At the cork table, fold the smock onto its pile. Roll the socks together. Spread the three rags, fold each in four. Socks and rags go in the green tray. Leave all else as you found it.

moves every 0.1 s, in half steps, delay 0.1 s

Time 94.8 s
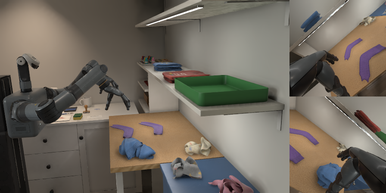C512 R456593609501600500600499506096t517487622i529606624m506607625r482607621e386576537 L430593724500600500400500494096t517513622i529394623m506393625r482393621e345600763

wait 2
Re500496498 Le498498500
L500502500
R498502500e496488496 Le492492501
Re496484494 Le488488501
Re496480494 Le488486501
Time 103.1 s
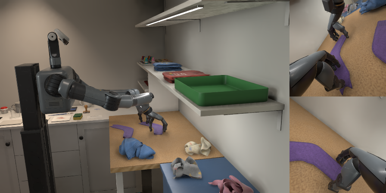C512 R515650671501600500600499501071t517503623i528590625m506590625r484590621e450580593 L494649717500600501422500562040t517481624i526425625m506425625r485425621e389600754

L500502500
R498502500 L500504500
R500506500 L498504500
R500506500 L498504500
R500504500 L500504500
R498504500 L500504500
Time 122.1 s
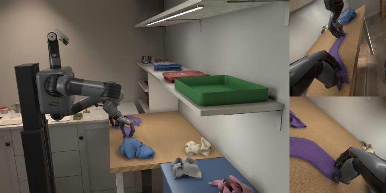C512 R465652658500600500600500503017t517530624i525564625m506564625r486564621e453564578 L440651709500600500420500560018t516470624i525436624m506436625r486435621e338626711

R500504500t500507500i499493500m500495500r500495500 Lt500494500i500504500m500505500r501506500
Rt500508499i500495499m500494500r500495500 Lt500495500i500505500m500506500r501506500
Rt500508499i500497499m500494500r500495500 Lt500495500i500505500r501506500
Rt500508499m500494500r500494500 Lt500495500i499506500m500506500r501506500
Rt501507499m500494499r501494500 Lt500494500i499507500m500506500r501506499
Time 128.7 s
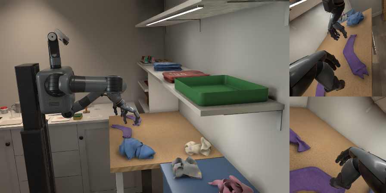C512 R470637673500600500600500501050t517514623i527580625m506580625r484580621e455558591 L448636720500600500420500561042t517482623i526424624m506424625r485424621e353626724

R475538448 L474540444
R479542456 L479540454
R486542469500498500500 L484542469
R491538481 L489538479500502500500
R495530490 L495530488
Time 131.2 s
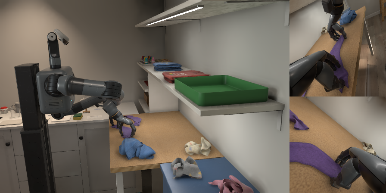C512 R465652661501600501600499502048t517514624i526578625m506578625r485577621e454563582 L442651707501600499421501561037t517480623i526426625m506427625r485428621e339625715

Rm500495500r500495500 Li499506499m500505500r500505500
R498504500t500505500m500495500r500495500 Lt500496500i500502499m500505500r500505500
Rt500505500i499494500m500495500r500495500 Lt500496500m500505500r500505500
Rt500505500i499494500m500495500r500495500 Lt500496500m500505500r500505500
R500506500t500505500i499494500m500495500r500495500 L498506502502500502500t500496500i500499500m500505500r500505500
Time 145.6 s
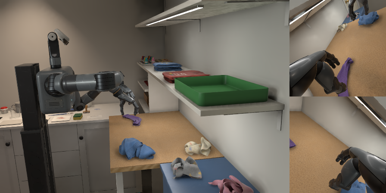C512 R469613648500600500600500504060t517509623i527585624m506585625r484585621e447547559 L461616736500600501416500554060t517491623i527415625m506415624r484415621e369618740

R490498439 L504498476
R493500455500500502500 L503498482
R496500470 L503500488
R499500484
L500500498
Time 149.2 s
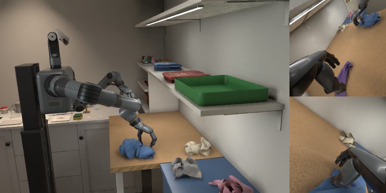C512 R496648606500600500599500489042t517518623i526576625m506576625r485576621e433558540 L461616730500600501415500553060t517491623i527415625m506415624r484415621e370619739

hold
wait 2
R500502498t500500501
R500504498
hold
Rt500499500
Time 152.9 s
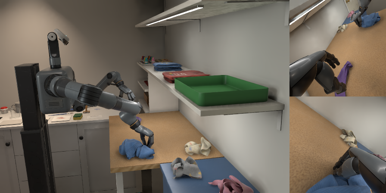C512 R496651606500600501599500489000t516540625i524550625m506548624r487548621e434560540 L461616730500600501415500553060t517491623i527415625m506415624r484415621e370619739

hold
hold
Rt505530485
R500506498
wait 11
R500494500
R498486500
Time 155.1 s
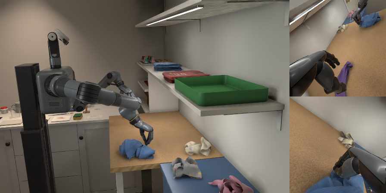C512 R496643607500600501599500489000t516543623i524550625m506547624r487548621e432556538 L461616730500600501415500553060t517491623i527415625m506415624r484415621e370619739

R498456504
R500466504
R500476502t501498500i500502500m500504500r500504500
R500488502m500505500
Rt500499500
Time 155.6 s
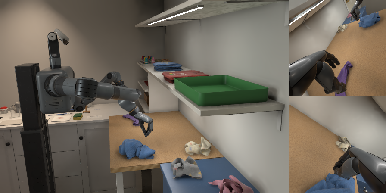C512 R495632608500600501599500488000t516543623i524551625m506548624r487548621e431551537 L461616730500600501415500553060t517491623i527415625m506415624r484415621e370619739

Rt500503498i500498499m500501500
hold
Rt500503499
R500502496t500494501i501507501m500508502r499508502
R503502492t500479502i502523503m500522503r498519502
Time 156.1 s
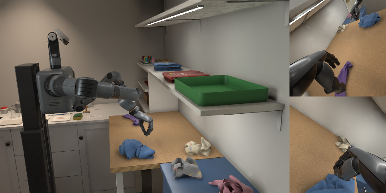C512 R495631608500600501599500489000t516541623i524552625m506551624r487552621e431551537 L461616730500600501415500553060t517491623i527415625m506415624r484415621e370619739

R505504486t500472501i503529501m500531501r497529500
R505508482t500473499i502521499m500524499r498521499
R507510478t500484499i501513498m500514498
R509512479498498500500r499507499
R509518479t501498500i500503499
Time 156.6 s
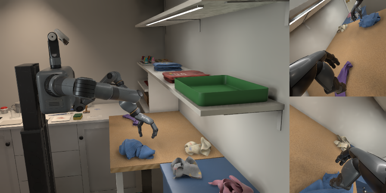C512 R497633603500600500599500489056t516510623i527582625m506583625r484580621e429551536 L461616730500600501415500553060t517491623i527415625m506415624r484415621e370619739

R507520480500500500500r500503500
R503522484
R503526488
R501528490
R501528492
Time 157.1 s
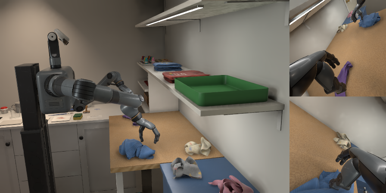C512 R499640599500600500599500489058t517510623i527584625m506585625r484584621e429553535 L461616730500600501415500553060t517491623i527415625m506415624r484415621e370619739

R500528496
R500530496
R500526496
R500520498
R500514500
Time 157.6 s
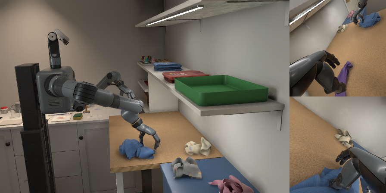C512 R499647598500600500599500489058t517509623i527584625m506585625r484584621e429556536 L461616730500600501415500553060t517491623i527415625m506415624r484415621e370619739

R500510500
R500506500
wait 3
R500502500
hold
R500504500
R500504500
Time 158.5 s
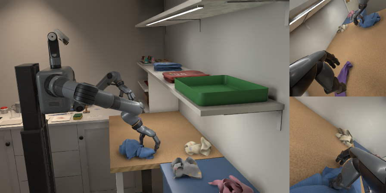C512 R499649598500600500599500489059t517509623i527584625m506585625r484584621e430557536 L461616730500600501415500553060t517491623i527415625m506415624r484415621e370619739

R500504500
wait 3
R500504500
hold
Rt500501501
R500504498
hold
R500506500
hold
hold
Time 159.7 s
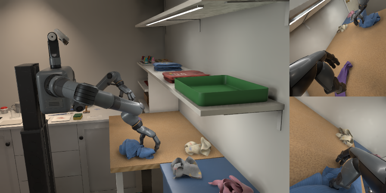C512 R499650598500600500599500489059t516509624i527584625m506585625r484584621e430558536 L461616730500600501415500553060t517491623i527415625m506415624r484415621e370619739

Rt501501499
Rt501502499i499495500m500495499r500495500
Rt501503499
R500504498t501505500i500495500m500495500r500495500
Rt500506500i500495500m500495500r500495500
Ri500495500r500495500
Rt500505500i500495500m500495500r500495500
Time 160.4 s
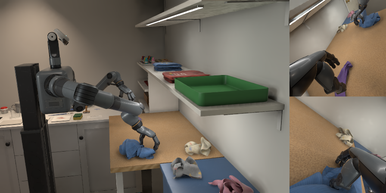C512 R499650598500600500599500489050t516512623i526577625m506578624r485577621e430558536 L461616730500600501415500553060t517491623i527415625m506415624r484415621e370619739

R500506498t501505500i500495500m500495500r500494500
Rt501505500i500495500r501494500
R502504498t501506500i500496500m500495500r501494500
Ri500496500m500496500r501494500
Rt500506500i500496500m500496500r501494500
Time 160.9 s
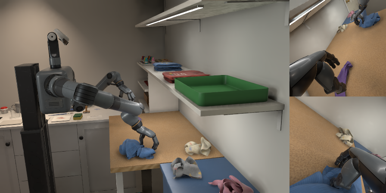C512 R498650598500600500599500489040t516514623i526570625m506571624r485569621e430558536 L461616730500600501415500553060t517491623i527415625m506415624r484415621e370619739

Rt500506500i500496500m500495500r501494500
Rt501507500i500495500r501494500
Rt501507500i500495500m500495500r501494500
Rt501507500i500495500m500495500r501494499
R502506500t501508500i500495500m500495500r501494499
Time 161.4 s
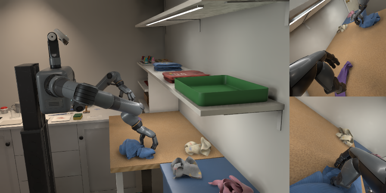C512 R498650598500600500599500489031t516517624i525563625m506564624r486559622e430558536 L461616730500600501415500553060t517491623i527415625m506415624r484415621e370619739

Rt501503500i500495500m500495500r501494500
R502504498i500495500m500495500
Ri500495500m500495500r500495500
Ri500495500m500495500r501494499
Ri499495500m500495500
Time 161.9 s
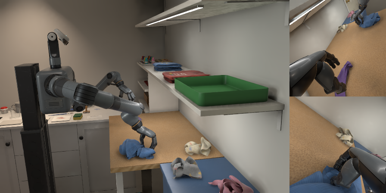C512 R499650598500600500599500489023t516517624i524556625m506556625r487552621e430558536 L461616730500600501415500553060t517491623i527415625m506415624r484415621e370619739

Ri499494500m500495500
Ri499494499m500495500
Rm500495500
Rt501518498i500494498m500497499
Rt502530493i499489495m500494496
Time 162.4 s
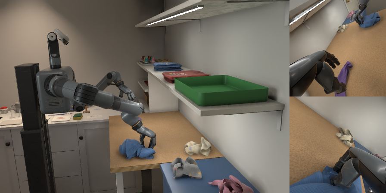C512 R499650598500600500599500489015t516517624i524548624m506549625r487548621e430558536 L461616730500600501415500553060t517491623i527415625m506415624r484415621e370619739

Rt504540487i499483491m500491494
R502504500m500491495
Rm500491496
R502504500
Rt504530488m500490495
hold
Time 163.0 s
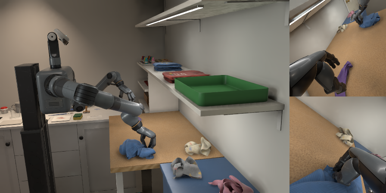C512 R499651598500600500599500489000t517530623i523545623m506548624r487548621e430558536 L461616730500600501415500553060t517491623i527415625m506415624r484415621e370619739

R502504500
hold
hold
R502506498
hold
R502504500
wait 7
R502506500
hold
hold
R502504498
hold
R502506500
hold
hold
hold
R502494500
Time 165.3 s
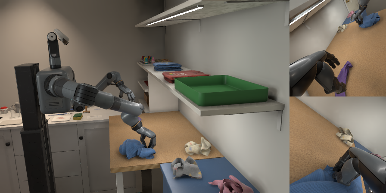C512 R498651598500600500599500489000t517530623i523545623m506548624r487548621e430558536 L461616730500600501415500553060t517491623i527415625m506415624r484415621e370619739

R500486502
R500474504t504530488
R498462506
R495450508
R495444510
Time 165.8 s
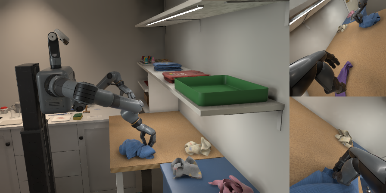C512 R498645598500600500599500489000t517530623i523546623m506548624r487548621e429556535 L462616730500600501415500553060t517491623i527415625m506415624r484415621e370619739

R497448508
R498458506
R498466504
R498478504
R500488502
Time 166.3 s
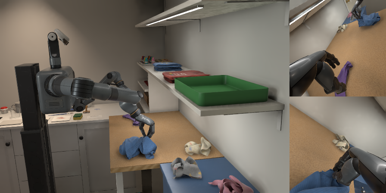C512 R497633600500600500599500489000t517530623i523546623m506548624r487548621e427550534 L461616730500600501415500552060t517491623i527415625m506415624r484415621e370619739

hold
hold
hold
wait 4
Re498510498
Re493528491
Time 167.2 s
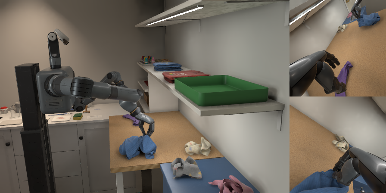C512 R497631601500600500599500489000t517530623i523546623m506548624r487548621e427550534 L461616730500600501415500553060t517491623i527415625m506415624r484415621e370619739

R498500500e489540489
Re487544491 Le506508502
Re485550491
Re486548495
R500502500e486550497
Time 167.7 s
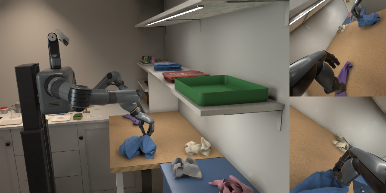C512 R497631601500600500599500489000t517530623i523546623m506548624r487548621e424560531 L462616730500600501415500553060t517491623i527415625m506415624r484415621e370619739

Re486552499
Re484554501
R500500502e482558503
Re481562507
R498496500e481556507
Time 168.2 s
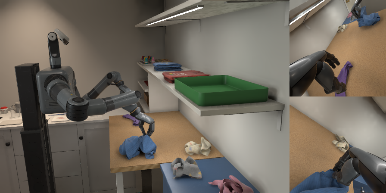C512 R497631601500600500599500489000t517530623i523546623m506548624r487548621e419575531 L461616730500600501415500553060t517491623i527415625m506415624r484415621e370619739

R494488502500498498500e488526503
R490478505500496496500e492498495
R485464511499494492500e495486492
R479454513499494490500
R475442514501490490500
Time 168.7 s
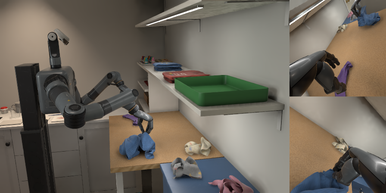C512 R496628601502600500600498491000t517530623i523546623m506548624r487548621e416580531 L461616730500600501415500553060t517491623i527415625m506415624r484415621e370619739

R473434516501488488500
R473430518501488486500
R473430520501486488500
R475432518501486488500
R477430518501486486500e489474489
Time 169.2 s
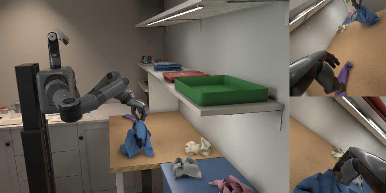C512 R489611606514599501599486501000t517531623i523546623m506548625r487548621e413571527 L461616730500600501415500553060t517491623i527415625m506415624r484415621e370619739

R477430520501486486500
R479430521501484488500
R481430521501484488500t503530488
R483430521503482486500
R483430521503482486500
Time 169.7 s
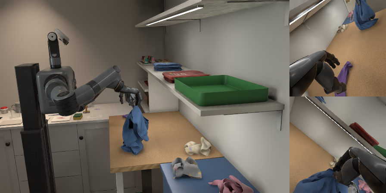C512 R483590612527596504595472516000t517531623i523546623m506548625r487548621e411563524 L461616730500600501415500553060t517491623i527415625m506415624r484415621e370619739

R483430521505482486500e488484493
R483428521505480486500
R485430521505478488500
R484430523507478488500
R484430523509478489500
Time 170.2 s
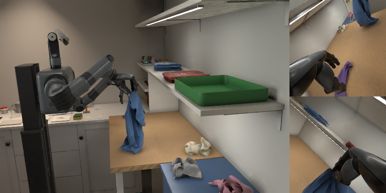C512 R478570618538592514586460532000t517531623i523547624m506548625r487548621e408558523 L461616730500600501415500553060t517491623i527415625m506415624r484415621e370619739

R487430521509478489500
R489430521509476487500e510516507
R488430523509476487500
R490432523509474489500
R490430523509474489500
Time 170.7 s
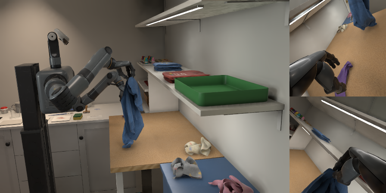C512 R475551625543585529572448546000t517531623i523547624m506548625r487548621e409559523 L461616730500600501415500552060t517491623i527415625m506415624r484415621e370619739

R493434522509474489500
R495442520509478491500
R495454516507482492500
R497466514507486492500
R497476510504490496500
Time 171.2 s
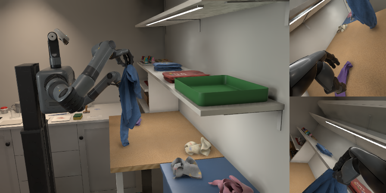C512 R473534631543579544555438556000t517531623i523547624m506548625r487548621e416561527 L461616730500600501415500552060t517491623i527415625m506415624r484415621e370619739

R498488504502494498500
hold
hold
hold
hold
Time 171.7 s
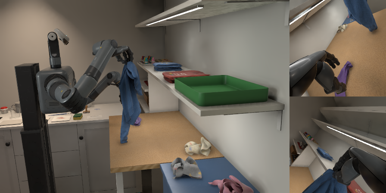C512 R472531633542577548551436558000t517531623i523547624m506548625r487548621e418562528 L461616730500600501415500553060t517491623i527415625m506415624r484415621e370619739

hold
R500500500
hold
hold
hold
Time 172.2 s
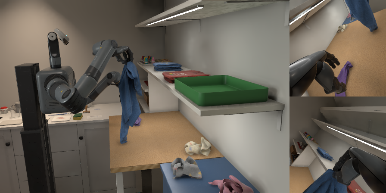C512 R472531633542577548551436557000t517531623i523547624m506548625r487548621e418562528 L461616730500600501415500553060t517491623i527415625m506415624r484415621e370619739

hold
hold
hold
hold
hold
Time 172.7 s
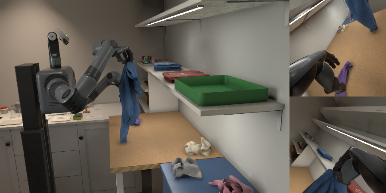C512 R472531633542577548551436557000t517531623i523547624m506548625r487548621e418562528 L461616730500600501415500553060t517491623i527415625m506415624r484415621e370619739

hold
hold
hold
hold
hold
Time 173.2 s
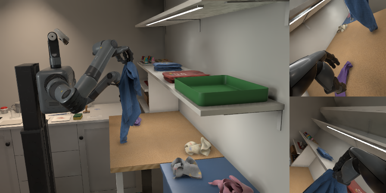C512 R472531633542577548551436557000t517531623i523547624m506548625r487548621e418562528 L461616730500600501415500553060t517491623i527415625m506415624r484415621e370619739

hold
hold
hold
hold
hold
